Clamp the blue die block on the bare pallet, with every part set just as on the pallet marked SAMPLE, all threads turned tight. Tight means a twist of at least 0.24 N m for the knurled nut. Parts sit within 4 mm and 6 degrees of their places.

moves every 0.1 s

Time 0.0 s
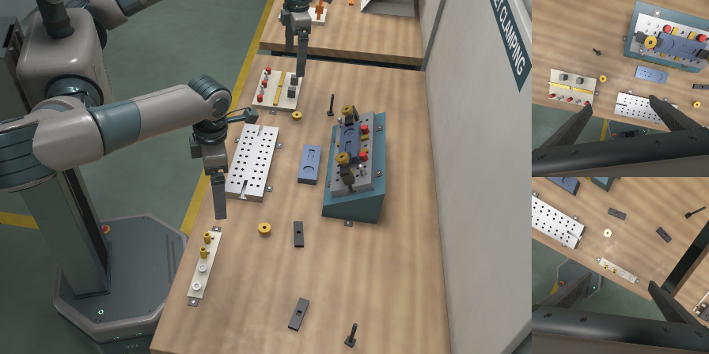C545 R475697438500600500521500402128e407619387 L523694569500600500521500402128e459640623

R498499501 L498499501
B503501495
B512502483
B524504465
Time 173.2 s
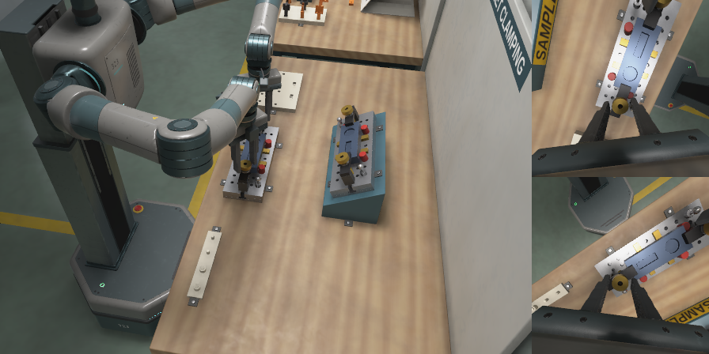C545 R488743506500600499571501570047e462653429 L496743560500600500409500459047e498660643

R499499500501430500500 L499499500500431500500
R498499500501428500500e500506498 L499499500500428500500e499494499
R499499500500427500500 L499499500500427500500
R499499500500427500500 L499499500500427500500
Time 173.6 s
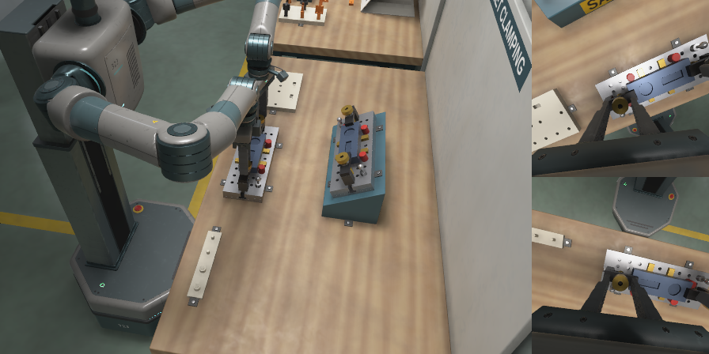C545 R488743506500600500498500600047e462655428 L496743560500600500466500406047e497658642

R499499500500427500500 L499499501500428500500e500497498
R499499500500428500500 L499499501500428499500
R499499500500428500500 L499499500500428499500e500495498
R499499500500428500500e501504501 L499499500500427500500
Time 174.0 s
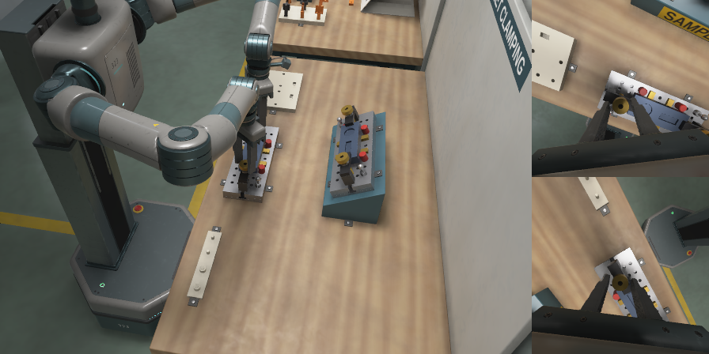C545 R488743506500600499425500567047e462657428 L497743560500600500546500411047e497656642

R499499500500427500500 L499499500500427500500
R499499500500427501500 L499499500500427500500e500496498
R499499501500427501500 L499499500500428500500
R499499500500428501500 L499499500500428500500e499493498
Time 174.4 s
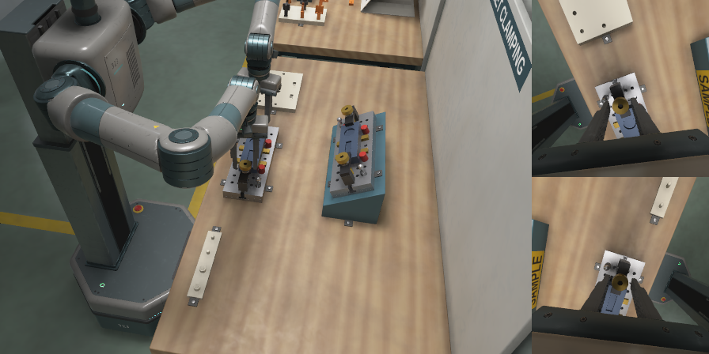C545 R488743506500600499400500490047e462658428 L497743560500600500596500473047e497655642

R499500500501428500500e500506499 L499499500500428500500
R499500500501428500500 L499499500500427499500
R499499500500427500500 L498499500500427499500
R499499500500427500500 L498499500500427499500e500497499
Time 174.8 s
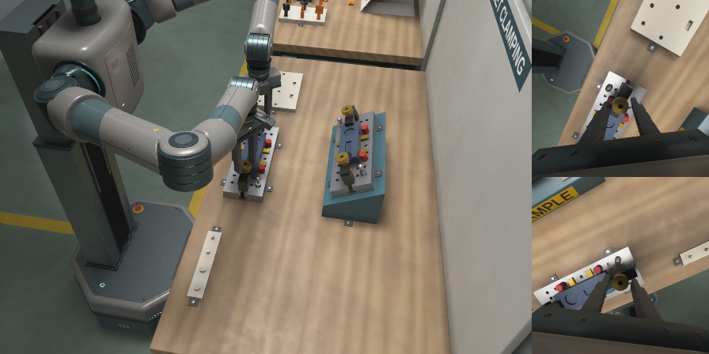C545 R488743506500600500439500421047e462660427 L496743560500600500585500552047e497652641

R499499500500427500500 L499499500500428500500e499494499
R499499501500428500500e501504501 L499499500499428500500
R499499501500428500500 L499499500500428500500
R499499500500428500500 L499499500500427500500
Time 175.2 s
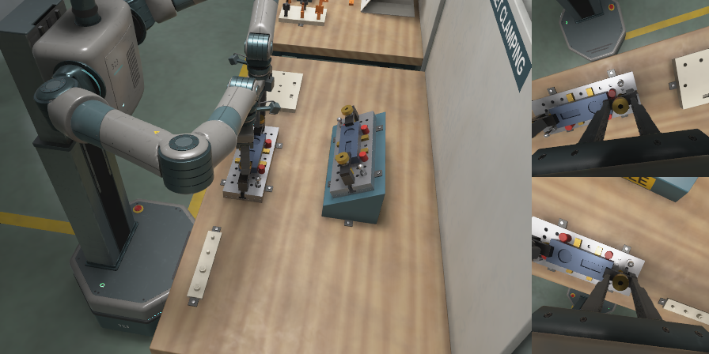C545 R488743506500600500516500401047e462661427 L496743560500600500520500598047e496650641

R499499500500427500500e501504500 L499499501500427500500e499493497
R499500500500427500500 L499499501500427500500
R499499500500431500500 L499499500500431500500
R498499500500450500500 L499499500500450500500
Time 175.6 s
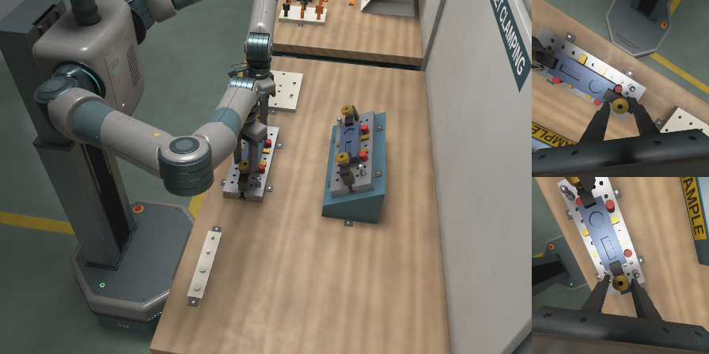C545 R488743506500600500582500443047e462663427 L496743560500600500443500582047e496648640

R499499500
hold
hold
hold
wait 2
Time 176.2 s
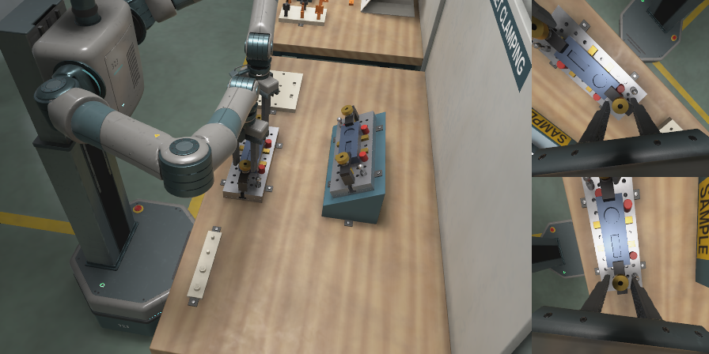C545 R488743506500600500590500456047e462663426 L496743560500600500432500573047e496647640

hold
L498500500
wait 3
R499499500500500500460 L499499500500500500460
R499499500500500500460 L499499500500500500460
R499499500500500500465 L499499500500500500460
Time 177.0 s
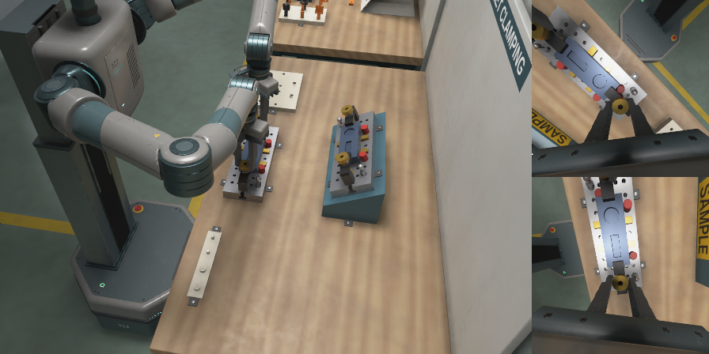C545 R488743506500600500590500456035e462663426 L496743560500600500432500573035e496647640

L499499500500500500490
L499499500500500500490
L499499500500500500490
R499499501500503500500 L499499500500503500500
R499499501500522500500e501496502 L499499500500522500500
R499499501500545500500 L499499500500545500500
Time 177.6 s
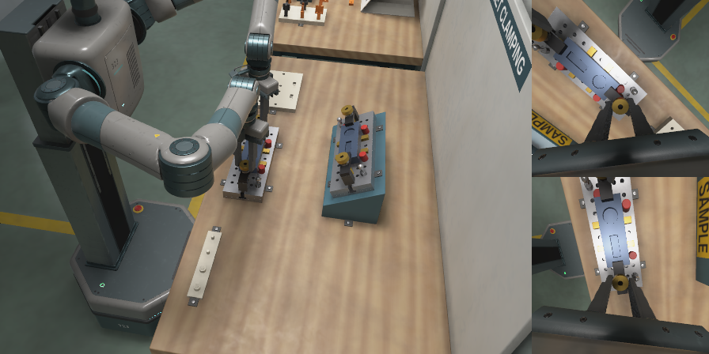C545 R488743506500600500587500451035e462663427 L496743559500600500436500577035e496647640

R499499500500563500500 L499499500500563500500e501505501
R499499500500570500500 L499499500499570500500
R499499500500572500500e500497501 L499499500499572500500
R499499500499572500500 L499499500499572500500
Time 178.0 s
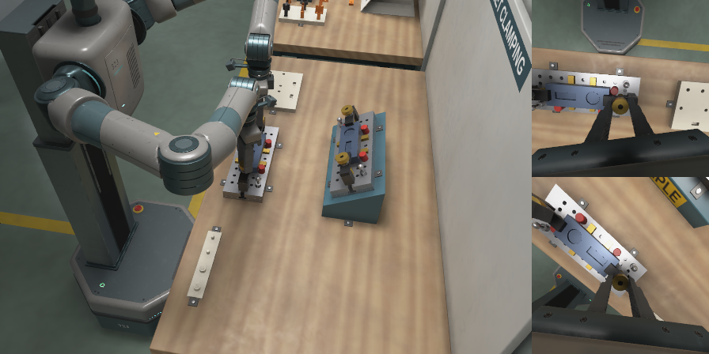C545 R488743506500600500532500405035e462662427 L496743560500600500504500600035e496649640

R499499500499572500500 L499499500499572500500
R498499500499573500500e501496502 L498499500499573500500e501508502
R498499500500573499500 L498499500499573500500
R498499500500573499500 L498499499500573500500
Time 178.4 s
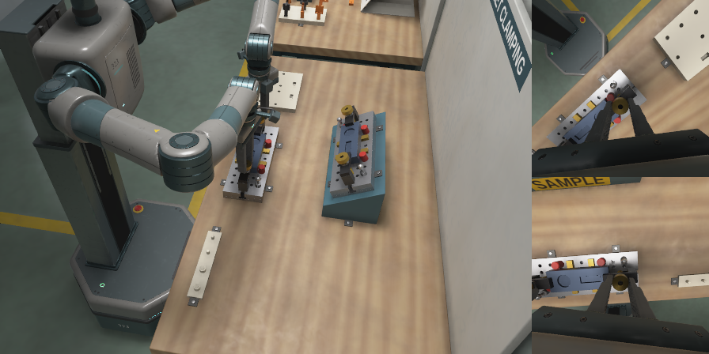C545 R488743506500600500453500412035e462660427 L496743560500600500576500565035e497652641

R499499500500572500500e501497502 L498499499500572500500e502508501
R499499500500573500500 L498499499500572500500
R499499500500573500500 L498499500499573500500e500505502
R498499500500573500500e500496501 L498499500499573501500
